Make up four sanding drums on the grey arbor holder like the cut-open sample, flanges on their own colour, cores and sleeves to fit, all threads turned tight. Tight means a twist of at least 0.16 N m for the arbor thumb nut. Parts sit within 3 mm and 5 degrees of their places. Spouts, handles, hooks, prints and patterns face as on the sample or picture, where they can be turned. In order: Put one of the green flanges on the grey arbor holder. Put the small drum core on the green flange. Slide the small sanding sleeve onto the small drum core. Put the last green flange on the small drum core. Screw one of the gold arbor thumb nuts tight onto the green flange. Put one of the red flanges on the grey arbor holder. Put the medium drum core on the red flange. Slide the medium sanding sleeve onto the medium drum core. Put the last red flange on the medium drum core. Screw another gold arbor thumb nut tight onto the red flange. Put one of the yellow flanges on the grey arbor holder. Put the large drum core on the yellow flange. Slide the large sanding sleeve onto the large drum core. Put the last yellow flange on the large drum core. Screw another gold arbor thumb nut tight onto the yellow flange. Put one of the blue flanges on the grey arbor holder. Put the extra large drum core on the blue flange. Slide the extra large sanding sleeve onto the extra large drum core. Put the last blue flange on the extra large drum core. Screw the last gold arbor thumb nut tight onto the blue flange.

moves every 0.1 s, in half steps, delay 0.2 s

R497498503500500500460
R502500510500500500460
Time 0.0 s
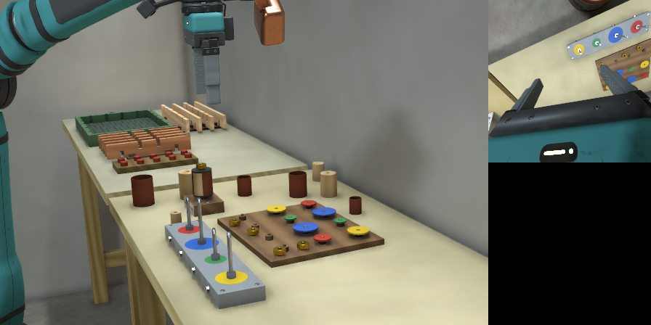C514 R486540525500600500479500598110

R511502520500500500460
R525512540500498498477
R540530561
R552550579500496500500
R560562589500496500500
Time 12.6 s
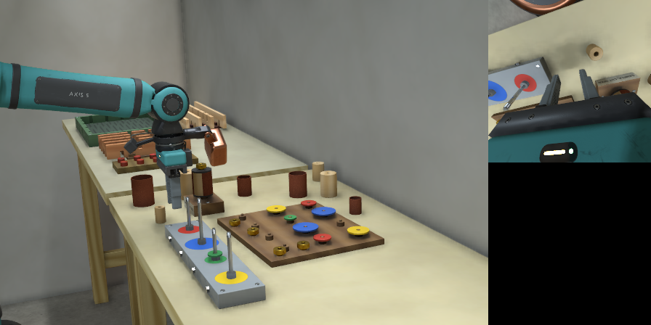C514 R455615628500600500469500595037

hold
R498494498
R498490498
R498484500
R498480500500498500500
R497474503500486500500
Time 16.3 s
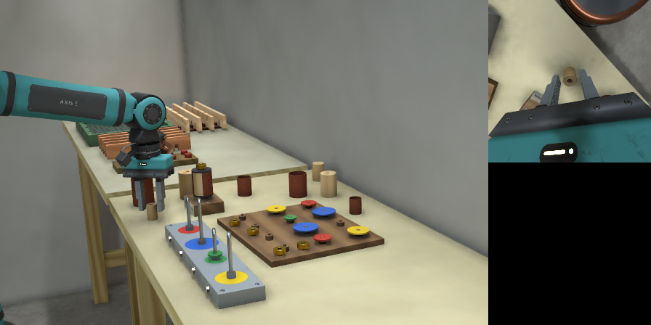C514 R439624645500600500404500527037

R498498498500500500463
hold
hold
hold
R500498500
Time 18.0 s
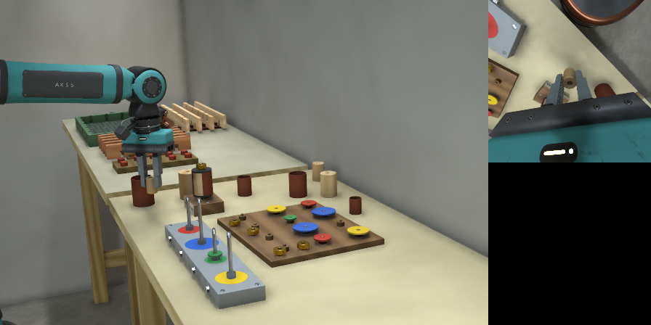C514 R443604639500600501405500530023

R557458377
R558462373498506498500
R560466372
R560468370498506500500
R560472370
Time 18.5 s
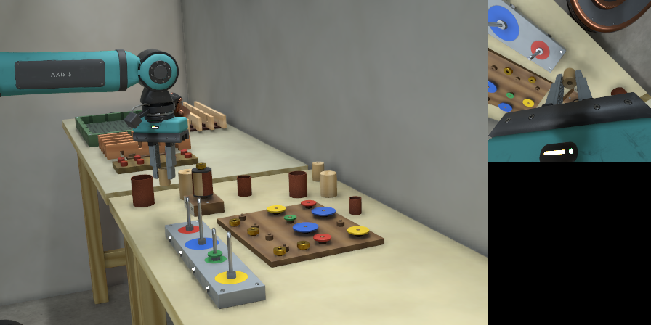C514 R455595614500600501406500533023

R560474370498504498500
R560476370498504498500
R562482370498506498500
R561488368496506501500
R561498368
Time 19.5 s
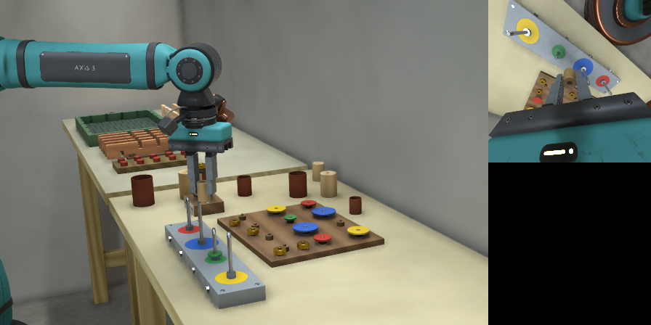C514 R480593564500600501408499539023

R506532489
hold
hold
hold
hold
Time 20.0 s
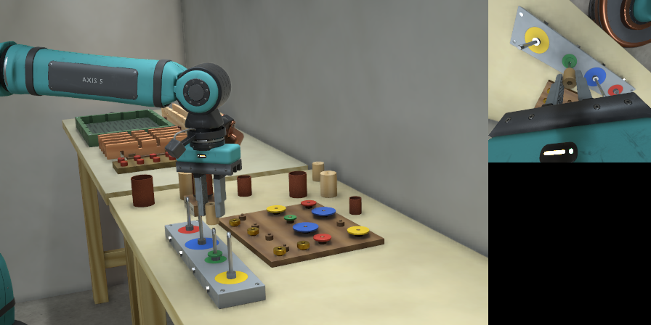C514 R482600559500600500409500540023

hold
R498504498
R498512498
R498522498
R498530500
R498546500
R498562500
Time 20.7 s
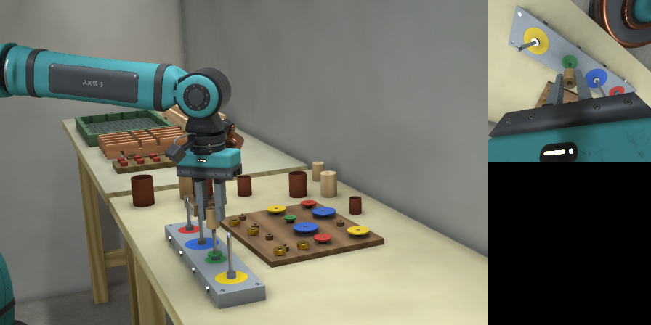C514 R482603559500600500409500540023

R498562500
R498548500
R498528500
hold
hold
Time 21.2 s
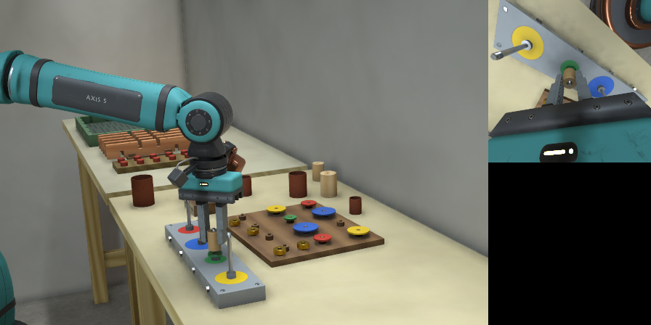C514 R482614559500600500409500540023

hold
hold
hold
R498498500500500500515
hold
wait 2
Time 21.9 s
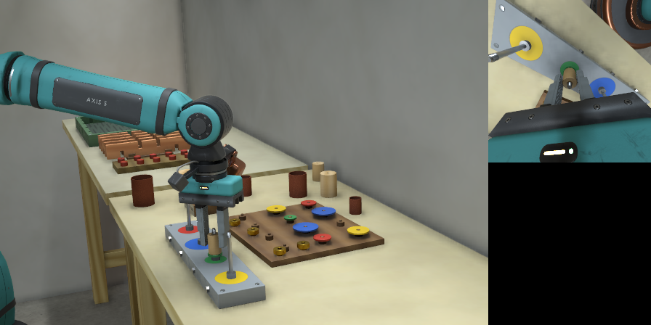C514 R482614559500600500409500540038

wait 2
R498482500500496500500
R498464500500494500500
R498440502500488500500
R504428507500486500503
R522438528500482500500
R548458551500480500500
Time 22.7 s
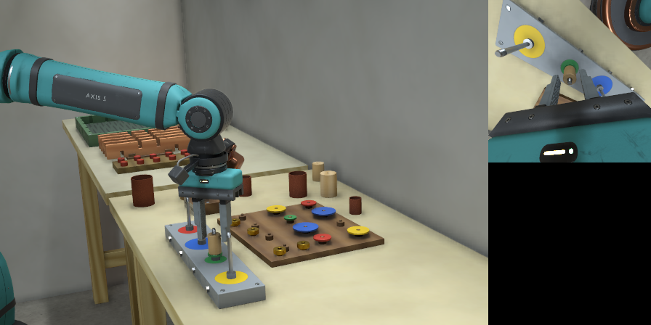C514 R482608559500600500407500537039

R572480577500478500500
R585494590500478500500
R591502599500476500500
R591506601500476500500
R591508601500474500500
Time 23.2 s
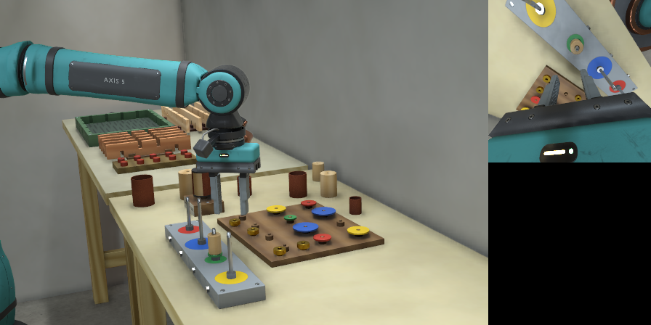C514 R494602572500600500403500523041

R593510600502474500500
R593510600502474498500
R593512600502476498500
R591512601500476498500
R593514600500474500500
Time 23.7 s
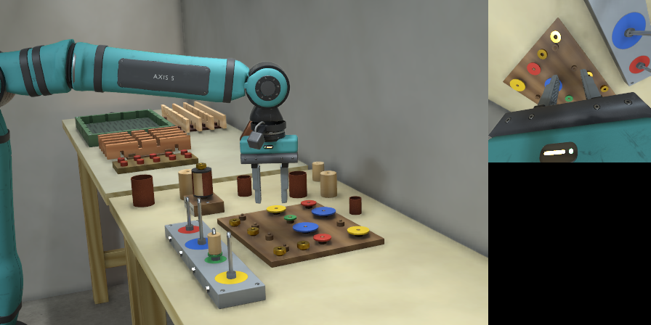C514 R513604593500600500400500504041

R593514600502474500500
R593514600502474500500
R591516599502476500500
R591516601500474500500
R593520599500476500500
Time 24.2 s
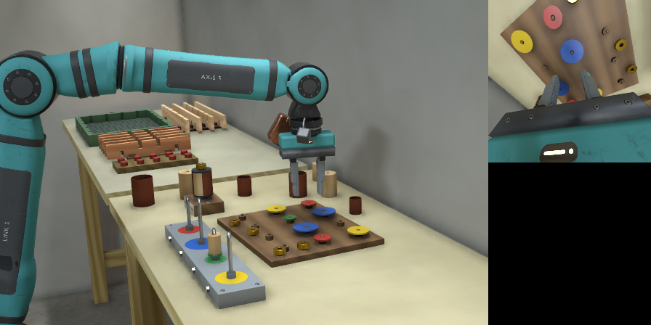C514 R533607613500600500401500486041

R591520597502476498500
R583522590502478498500
R572524578502478498500
R553524558500482500500
R535522537500486500500
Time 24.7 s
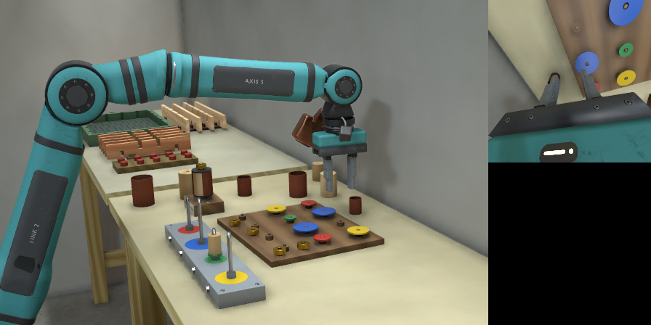C514 R552612633500600500405500470041

R516514519
R506504509
hold
hold
hold
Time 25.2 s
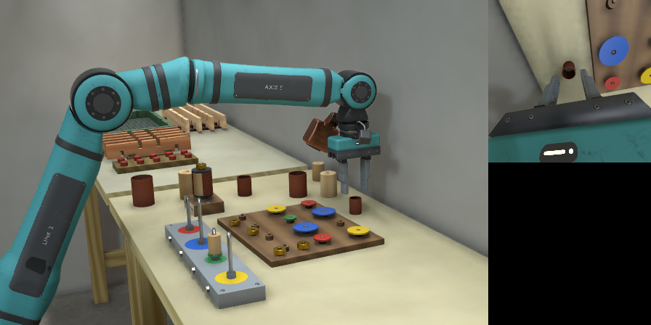C514 R558615640500600499407500462041

R500508498
R500518498
R500536498
R500544498
R498544498
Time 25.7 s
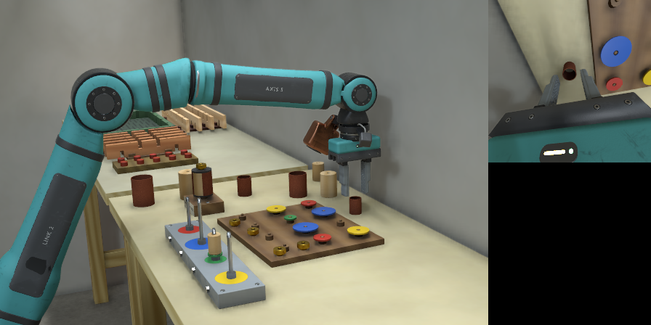C514 R558618640500600500407500462041

R498534498
hold
R498506500
hold
R498498500500500500484
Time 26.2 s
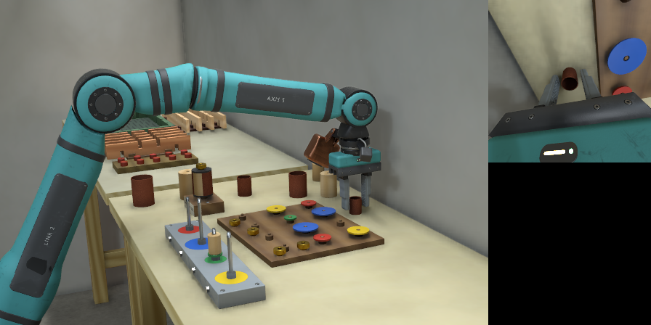C514 R558625640500600500407500462041

hold
hold
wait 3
R497482497500504500500
R492464493502508500500
R476442474502514500500
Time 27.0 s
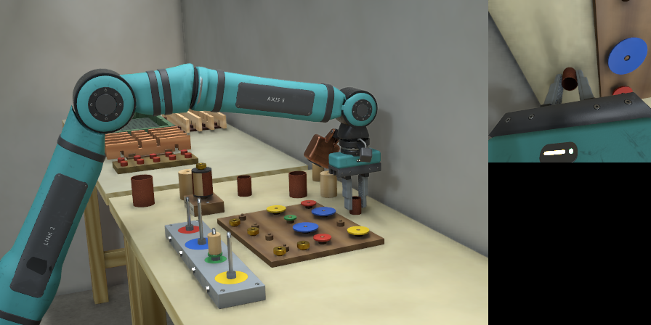C514 R558625640500600499407500462026

R455430454500518500500
R434432430500524500500
R418440415500526500500
R410452405500526500500
R405460402500526500500
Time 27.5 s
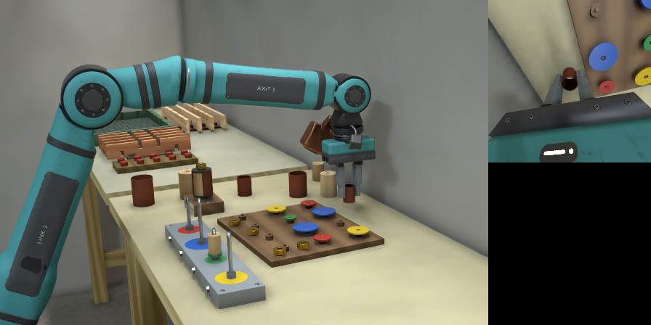C514 R551614632500600500404500474026

R403466400500526500500
R403470400500526500500
R403472400498526500500
R403474400498526500500
R401478401498528500500
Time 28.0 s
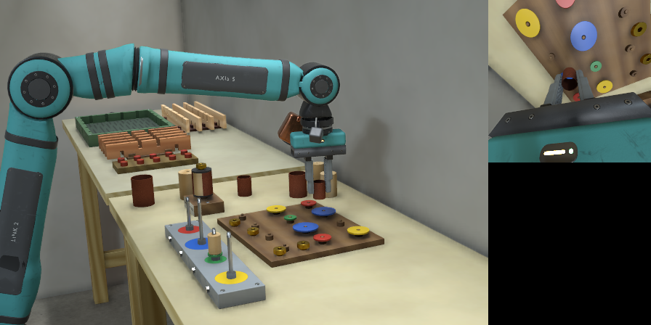C514 R532607612500600501400500492026

R400480399500528500500
R400480399500528500500
R402480398500526500500
R403482400498526500500
R403484400498526500500
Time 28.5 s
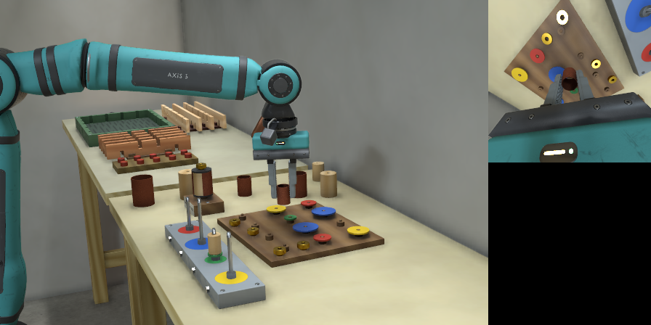C514 R512602591501600500401501512026

R401486401498526500500
R403488400500526500500
R408492407500524502500
R419496417498522502500
R439504437498518502500
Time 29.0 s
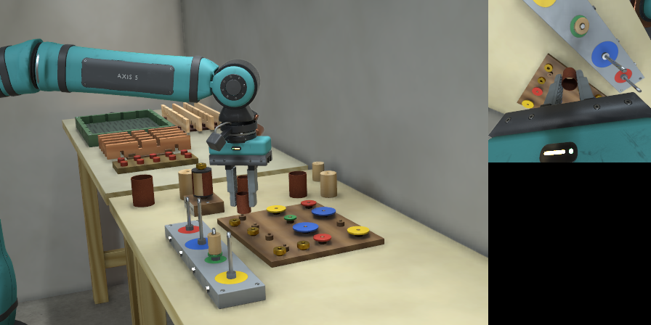C514 R492600570501600500405501530026

R458508458498514500500
R476508476
hold
hold
hold
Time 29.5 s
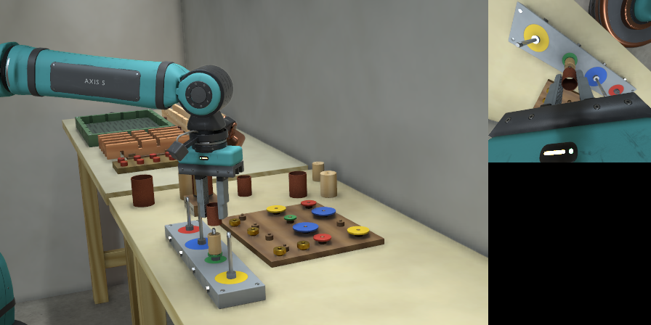C514 R482601559500600500408500540026

hold
R498506500
R498514502
R498522502
R498524500
R500524500
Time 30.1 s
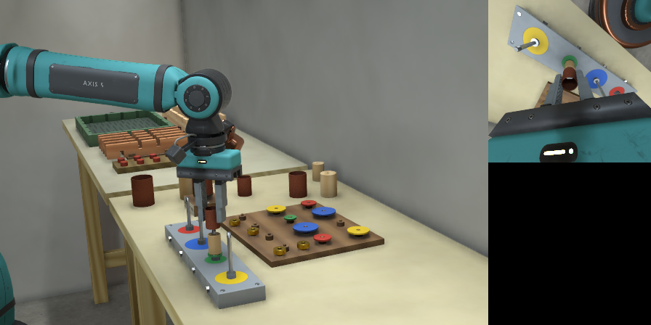C514 R482603559500600500408500540026

R498522500
R498514500
hold
hold
hold
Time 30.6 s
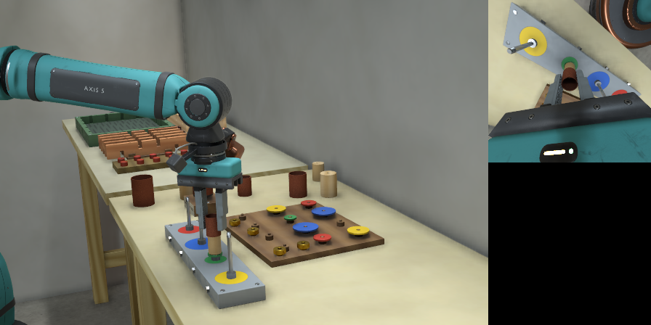C514 R482606559500600500408500540027

hold
hold
R498512500
R498522500
R498536500
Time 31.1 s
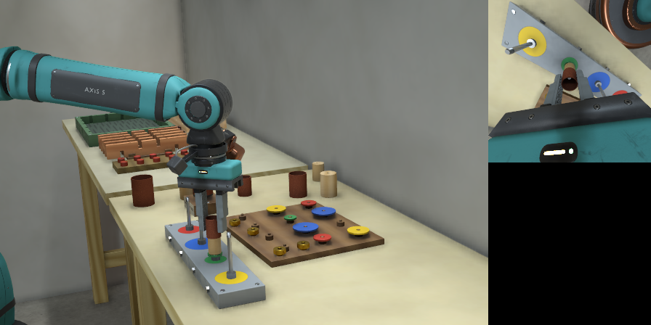C514 R482607559500600500408500540027

R498550500
R498556500
R498550500
hold
R498526500500500500497
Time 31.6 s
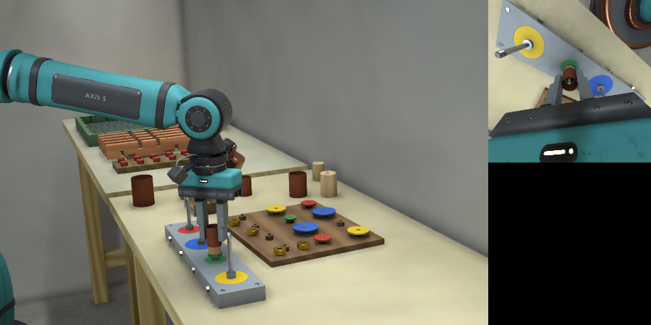C514 R482613559500600500408500540027

hold
hold
hold
hold
hold
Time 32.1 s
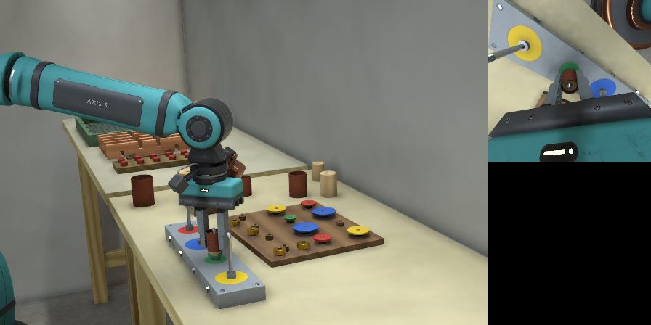C514 R482616559500600500408500540026

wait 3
R498502498500502500514
hold
hold
R498500500500500500500
hold
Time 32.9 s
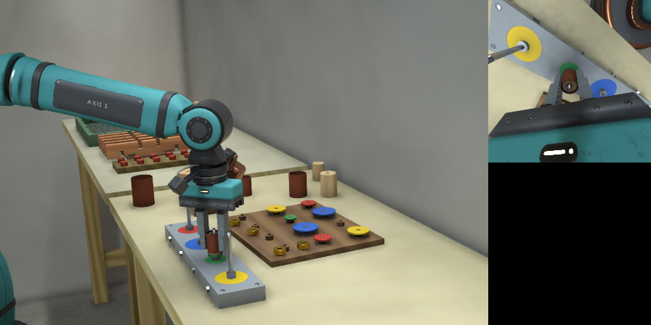C514 R482616559500600500409500541027

hold
hold
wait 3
R498480500
R500462502500498500500
R504436507
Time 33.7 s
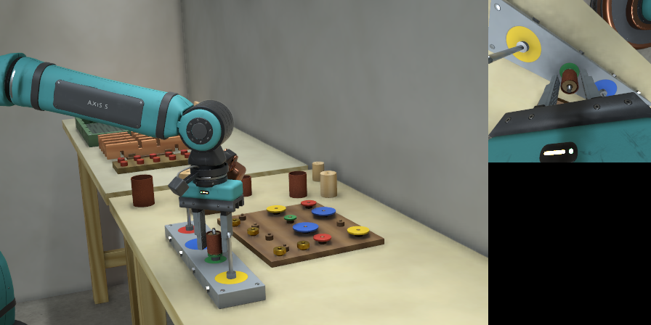C514 R482616559500600500409500541040

R511422520500496500500
R529428549500496500500
R548448580500496500500
R563476603500496500500
R572498615500494500500
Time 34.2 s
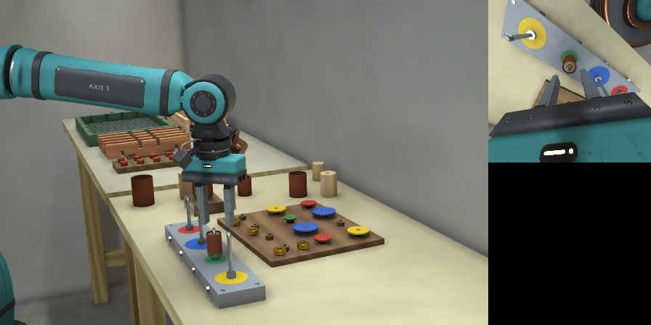C514 R486603566500600500408500538040

R573512619
R575524621502494500500
R573528621
R573534621502494498500
R573536619
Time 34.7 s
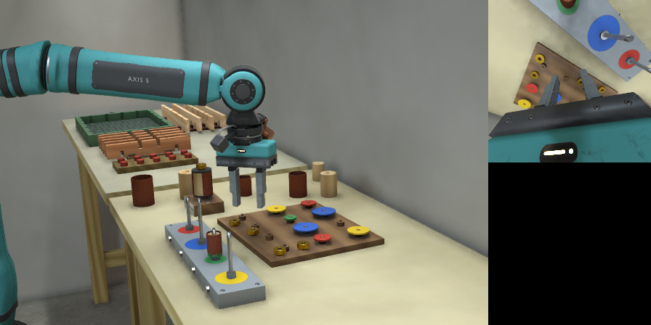C514 R501605590499600499406500535040

R572540617502494498500
R566542608
R559542594502496500500
R542538569500496500500
R526532545
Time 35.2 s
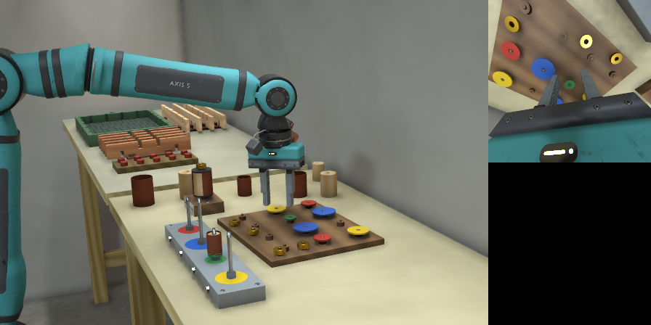C514 R516614613500600500405500532040

R513520524
hold
hold
hold
hold
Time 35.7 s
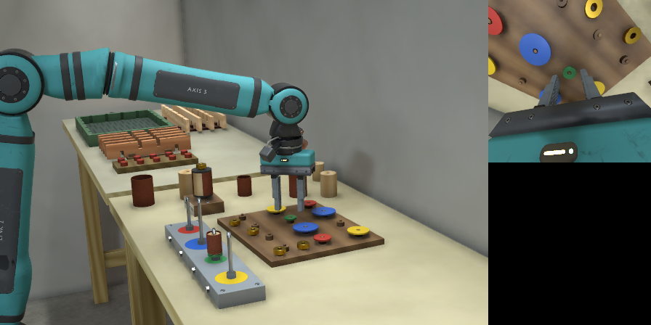C514 R519618619500600499405500531040

R498508498
R498518498
R498524498
R500524498
hold
hold
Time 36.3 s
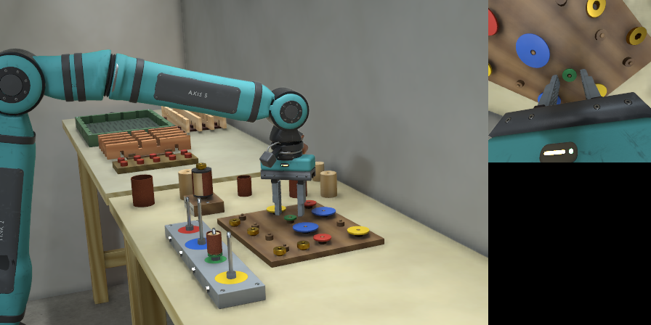C514 R519622619500600499405500531040

R498500500
R498498500502500500460
hold
R498498498
hold
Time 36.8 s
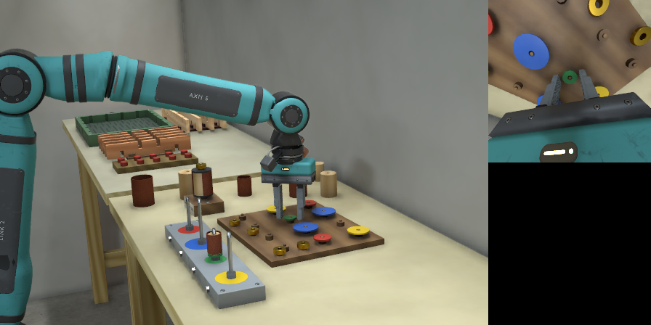C514 R520623619500600500405500531027

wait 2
R496482499500498500500
R492464491500494500500
R476444466500490500500
R457434436500486500500
R439436407500484500500
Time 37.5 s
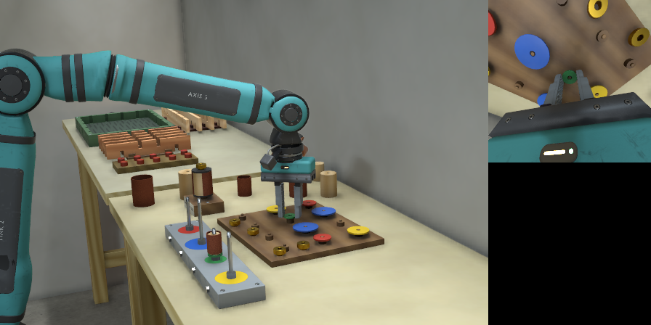C514 R519620618500600500404500529027

R429444391500482500500
R423456382498482500500
R421462380498482500500
R420466378498482500500
R418470377498482500500
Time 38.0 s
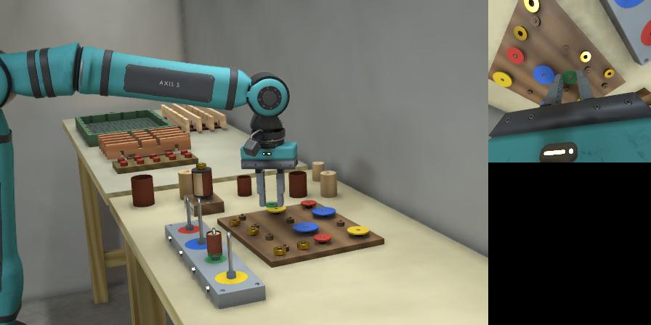C514 R506608598500600501402500517027

R418474377498482500500
R418478377498482500500
R424482384498482500500
R430490396498484500500
R448500419498488500500
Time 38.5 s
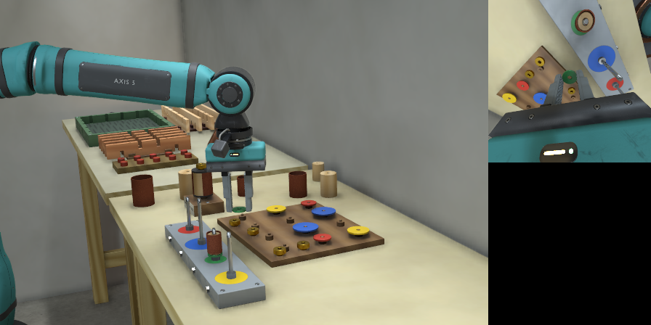C514 R490603573501600501400501504027

R463508444498492500500
R481510469
R491506488
R495500497498498500500
hold
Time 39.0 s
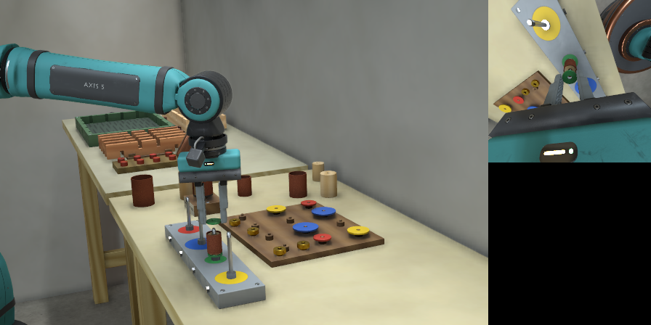C514 R482604559500600500400500497027

hold
hold
R500504502
R500510502
R500514502
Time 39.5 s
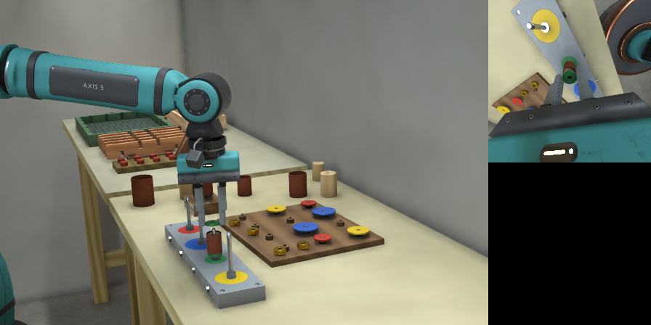C514 R481604559500600500400500496027

R498516502
R498518500
R498520500
R498514500
hold
